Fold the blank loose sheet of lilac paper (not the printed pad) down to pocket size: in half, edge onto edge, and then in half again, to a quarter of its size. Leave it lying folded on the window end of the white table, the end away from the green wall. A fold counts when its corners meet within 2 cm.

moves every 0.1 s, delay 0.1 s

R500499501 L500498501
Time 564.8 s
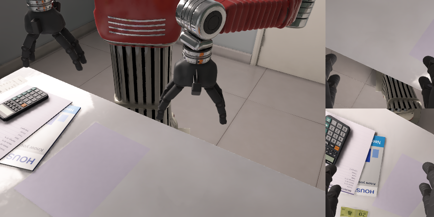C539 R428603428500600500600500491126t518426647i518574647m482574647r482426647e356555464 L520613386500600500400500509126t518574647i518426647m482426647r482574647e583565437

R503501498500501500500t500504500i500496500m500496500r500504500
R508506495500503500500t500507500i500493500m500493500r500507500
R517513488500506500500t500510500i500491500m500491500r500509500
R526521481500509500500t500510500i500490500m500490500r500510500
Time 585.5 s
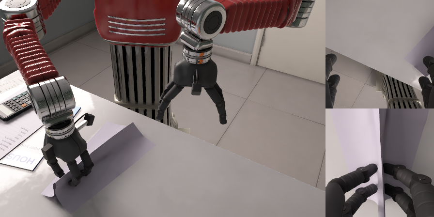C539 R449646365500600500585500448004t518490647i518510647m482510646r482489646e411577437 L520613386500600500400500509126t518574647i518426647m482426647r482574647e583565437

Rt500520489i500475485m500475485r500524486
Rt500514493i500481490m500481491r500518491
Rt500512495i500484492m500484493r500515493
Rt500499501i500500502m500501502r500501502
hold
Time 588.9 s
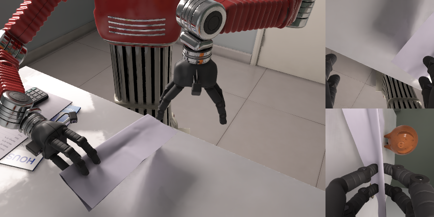C539 R460631358582527450523404486000t518492647i518508647m482508647r482492647e377614462 L520613386500600500400500509126t518574647i518426647m482426647r482574647e583565437

R474530517503500505500e484504516
R481521513502500504500e488501511
R489512508502500503500e493500506
R496505504501500502500
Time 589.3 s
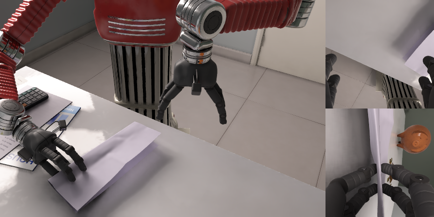C539 R450644365581532450528405483000t518492647i518508647m482508647r482492647e371617470 L520612386500600500400500509126t518574647i518426647m482426647r482574647e583565437

hold
hold
R500498501
hold
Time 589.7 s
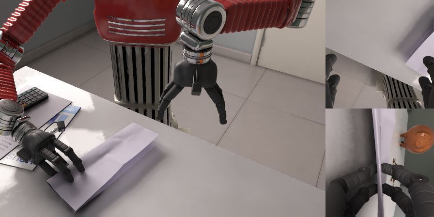C539 R449646366580534451529406482000t518492647i518508647m482508647r482492647e370617470 L520613386500600500400500509126t518574647i518426647m482426647r482574647e583565437

Rt500498500i500501500m500502500r500498500
R499498502502500503500t500495500i500505500m500505500r500495500
R498498502504500507500t500492500i500508500m500508500r500492500
R497498502506500510500t500490500i500511500m500510500r500490500
R496499503507500511500t500489500i500511500m500511500r500489500
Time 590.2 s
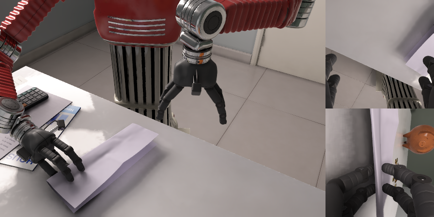C539 R448646366578539452533408480009t518487647i518512647m482512647r482488647e369614469 L520613386500600500400500509126t518574647i518426647m482426647r482574647e583565437

R495498504508500512500t500489500i500512500m500512500r500488500
R494498504508500514500t500489500i500512500m500512500r500488500
R495498504510500517500t500489500i500512500m500512500r500484500
R495497504512500519500t500489500i500512500m500512500r500481499
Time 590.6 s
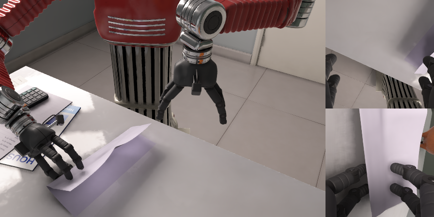C539 R446647367570557457549418470037t518473647i518526647m482526647r482476647e366604465 L520613386500600500400500509126t518574647i518426647m482426647r482574647e583565437

R495497504513500521500t500487500i500511500m500512500r500478499e510467477
R494498504514500522500t500483500i500511500m500512500r500478498
R495501504515500524500t500483500i500509500r500479498
R496505503516500526500t501486500r500483499
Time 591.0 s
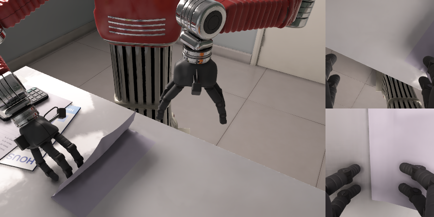C539 R443646369550581469569441458063t518461646i518540647m482540647r482458646e369591456 L520612386500600500400500509126t518574647i518426647m482426647r482574647e583565437

R497507503516500526500t501489499r500488499
R498507503515500524500m500501500r500493500
R499503502513500520500t500505501i500494500m500494500r500509502
R500496501510499517500t499517500i500483498m500483498r500524501
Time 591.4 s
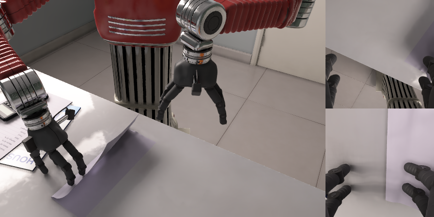C539 R440649370517598490584480449082t519447646i518545647m482545647r482443645e385583445 L520613386500600500400500509126t518574647i518426647m482426647r482574647e583565437

R500482502506500511500t499524499i500472495m500472495r500536498
R500470503502499505500t500499500i500507500m500507500r500501500e506481496
R500464505500495501500t500491501e495479499
R502468508500488500500r500485501
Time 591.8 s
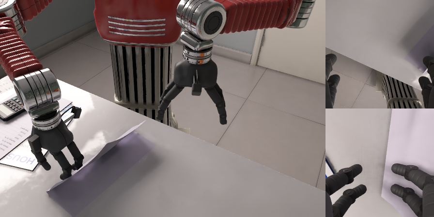C539 R440644371500600500586500448046t518465646i518527645m482527645r482470645e395577440 L520613386500600500400500509126t518574647i518426647m482426647r482574647e583565437

R505479512501478500500t500497500
R507487515500469500500
R509491518500465500500
R510490517500464500500
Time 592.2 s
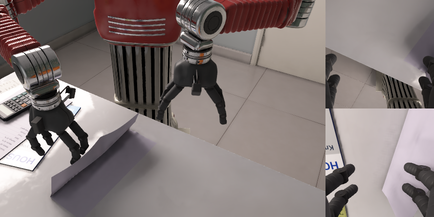C539 R441634375500600500597500475074t518455647i518545647m482545646r482455646e392572441 L520613386500600500400500509126t518574647i518426647m482426647r482574647e583565437

R509490517501464500500e494494502
R509491518501464500500e494493502
R509491518500464500500e494494502
R509491518500465500500
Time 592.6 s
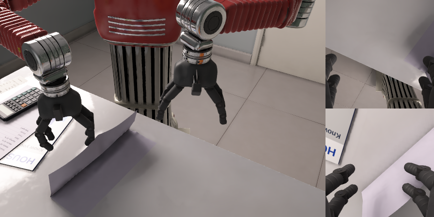C539 R445631382500600500596500527074t518455647i518545647m482545646r482455646e388570442 L520613386500600500400500509126t518574647i518426647m482426647r482574647e583565437

R509490518500465500500
R509490517501465500500
R508491515501469500500
R507493513500475500500
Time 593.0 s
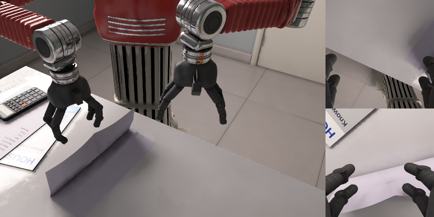C539 R449628390500600500571500571074t518455647i518545647m482545646r482455646e386568443 L520613386500600500400500509126t518574647i518426647m482426647r482574647e583565437

R504496508500485500500
hold
hold
hold
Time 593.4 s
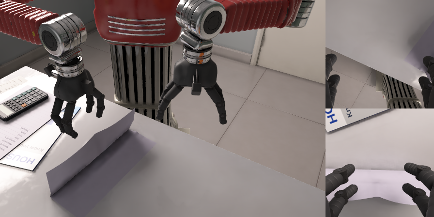C539 R451626393500600500552500586074t518455647i518545647m482545646r482455646e386568443 L520613386500600500400500509126t518574647i518426647m482426647r482574647e583565437

R509508512500501500500e500502500
R518518524500502500500e501507500
R525526532500502500500e504513499
R527527532500502500500
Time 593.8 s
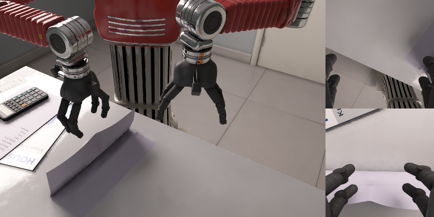C539 R454630397500600500553500585074t518455647i518545647m482545646r482455646e386569443 L520613386500600500400500509126t518574647i518426647m482426647r482574647e583565437

R527521519
R525512503
R521509492
R519511489
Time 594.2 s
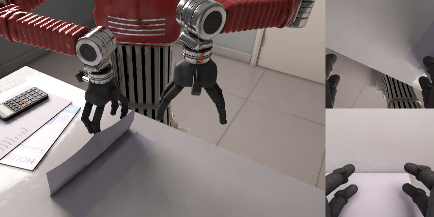C539 R465639405500600500554500584074t518455647i518545647m482545646r482455646e392574441 L520613386500600500400500509126t518574647i518426647m482426647r482574647e583565437

R516514490
R514517492
R509518495
R506518497
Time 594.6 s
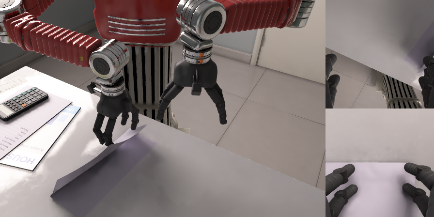C539 R472646401500600501554500584074t518455647i518545647m482545646r482455646e401578439 L520613386500600500400500509126t518574647i518426647m482426647r482574647e583565437

R503512499
R501503500
R498490502
R494479505e490487500
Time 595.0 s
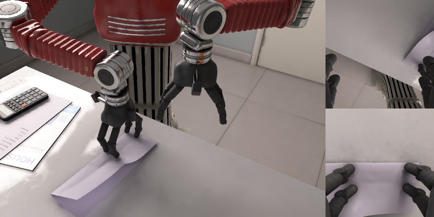C539 R474651400500600500554500584074t518455647i518545647m482545646r482455646e403581439 L520613386500600500400500509126t518574647i518426647m482426647r482574647e583565437

R485472509
R477471510
R470477496
R465484479
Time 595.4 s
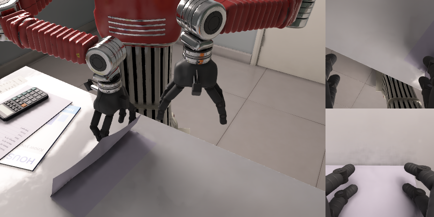C539 R468642402500600500554500584074t518455647i518545647m482545646r482455646e396576440 L520613386500600500400500509126t518574647i518426647m482426647r482574647e583565437

R464489467
R467491466
R479494478
R491496492
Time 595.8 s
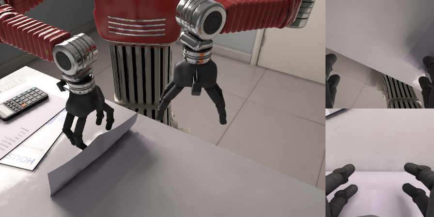C539 R454637391500600500554499584074t518455647i518545647m482545646r482455646e390573442 L520613386500600500400500509126t518574647i518426647m482426647r482574647e583565437

hold
hold
hold
hold
R508504510500501500500 L497500507500495500500
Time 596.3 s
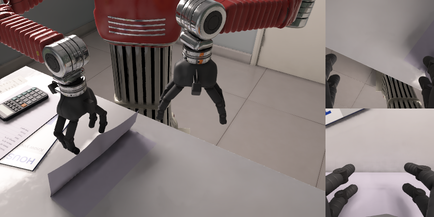C539 R452636389500600500554500584074t518455647i518545647m482545646r482455646e389573442 L520613386500600500400500509126t518574647i518426647m482426647r482574647e583565437

R515508517500502500500e503502499 L494502514500489500500
R518509513 L490503520500485500500
R518506503499501500500 L488504523500482500500
R517507496 L487505525500480500500
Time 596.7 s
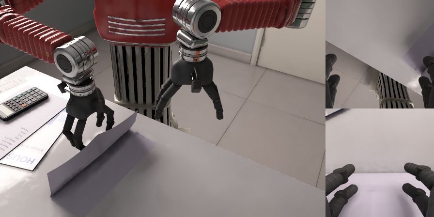C539 R456639393500600500556500583074t518455647i518545647m482545646r482455646e391574441 L518614391500600500400500496126t518574647i518426647m482426647r482574647e584565437

R514507493 L488506525500480500500
R512509492 L488505526500480500500
R511511493 L488505525500480500500
R509512495 L488505525500481500500
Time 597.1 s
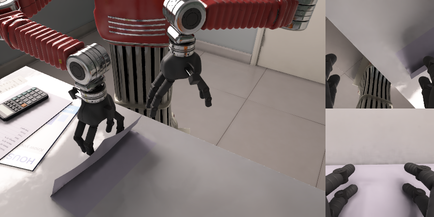C539 R463643390500600500556500583074t518455647i518545647m482545646r482455646e398576440 L512616401500600500405500467126t518574647i518426647m482426647r482574647e585567438

R507513496 L487505525500480500500
R505513498 L487505525501480500500
R503512499 L487505525501481500500
R501508499 L488505524500481500500
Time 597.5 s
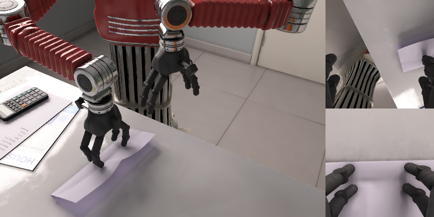C539 R466649388500600500556500583074t518455647i518545647m482545646r482455646e402580439 L507619411500600500419500442126t518574647i518426647m482426647r482574647e584568437

L487506525500480500500
L487510523500482501500
R500499501 L485517520500486501500e491507496
L482529515500492500500
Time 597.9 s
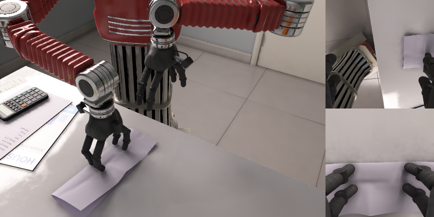C539 R466651388500600500556500583074t518455647i518545647m482545646r482455646e403581439 L502623421500600500438500422126t518574647i518426647m482426647r482574647e582571436

L480540510
L482543506
L486538504
L492529502
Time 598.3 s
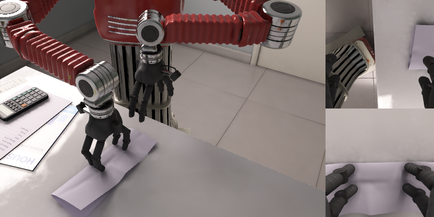C539 R466651388500600500556500583075t518455647i518546647m482545646r482455646e403581439 L494638425500600500443500418126t518574647i518426647m482426647r482574647e575578434

L498521501
L501517500
L501515499
L500510500
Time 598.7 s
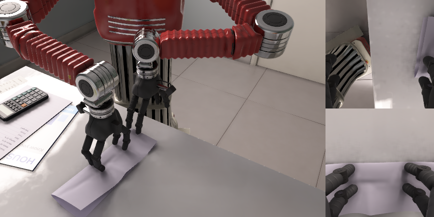C539 R466651388500600500556500583074t518455647i518546647m482545646r482455646e403581439 L492649426500600500443500418126t518574647i518426647m482426647r482574647e573584434

L500505501
hold
hold
hold
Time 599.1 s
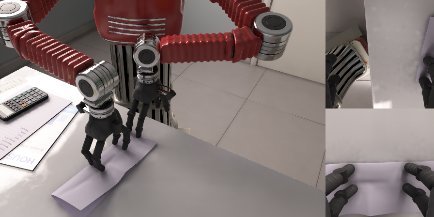C539 R466651388500600500556500583075t518455647i518546647m482545646r482455646e403581439 L492652425500600499443499418126t518574647i518426647m482426647r482574646e573586434

R498498498499500498500
R495498494498500496500 L500501500
R493498491498500497500
R492499490498500498500
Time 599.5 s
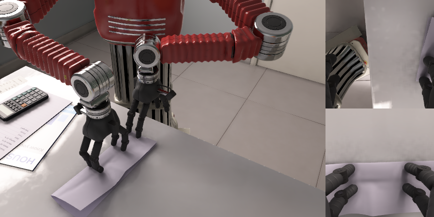C539 R465651386503600498556500583075t518455647i518546647m482545646r482455646e401581439 L492652425499600499443499418126t518574646i518426647m482426647r482575646e574586434

R492499489
R491499488
R491499488i500498500 Lr500498501
R492499489 Lt500499501
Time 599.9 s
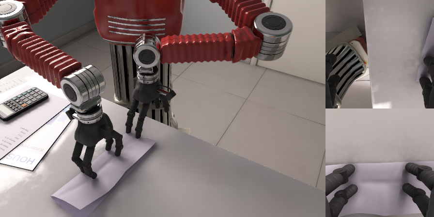C539 R462651381505600497556500583076t518455647i518548646m482545646r482455646e400582440 L492652425499600499443499418126t518575646i518426647m482426647r482575646e574586434

R495499493i500497500 Lt500498501
Ri500497500 Lr500497501
hold
Ri500496500 Lr500496501
Lt500498501
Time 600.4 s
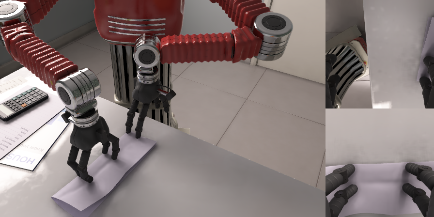C539 R460651379505600497556500583076t518455647i518547646m482545646r482455646e401582439 L492652425499600499443498418126t518575647i518426647m482426647r482574646e573586434

Lr500496502
R499498499 Lt500497501
R497498495500499500500i500497501
R495499491
R492499487500499500500i500501500
R489499484t500497500
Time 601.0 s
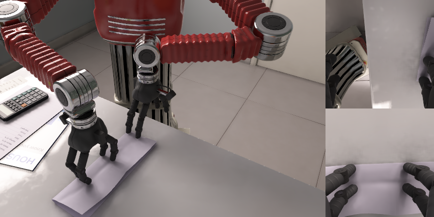C539 R459651377505600497555500583070t518457647i518544647m482545646r482455646e402582439 L492652425499600498443498418126t518574647i518426647m482426647r482575647e574586434

R487499482t500495500 L501500502
R488499482t500494500i500501500
R489498483 Lr500496501
R489498483i500502500
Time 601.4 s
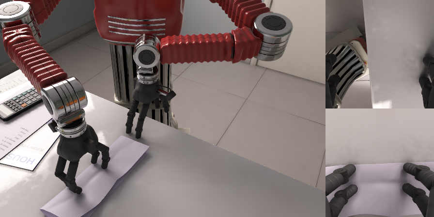C539 R454651369505600498555499584072t518455647i518544647m482545646r482455646e406582439 L492652425499600499443499418126t518574647i518426647m482426647r482575647e573586434

R488499482i500502500
R489499483t500501500i500501500 L501498502
R493499488t500502500 L500491502
R496497494 L499482503
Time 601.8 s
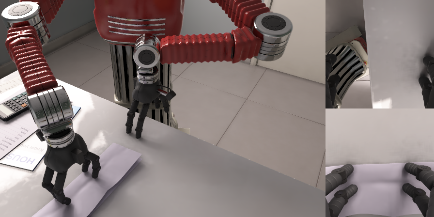C539 R449651362505600498555499584077t518453647i518546647m482545646r482455646e413581438 L492652425500600499443499418126t518574647i518426647m482426647r482574646e573586434

R498491499500500502500i500499500 L500471507t500500499r500500501e501484497
R496485502501501503500 L504463512t500502499r500502499e505479498
R494479507502501503500e490486499 L514458513r500502499
R490476512502501503500 L522457512r500502499
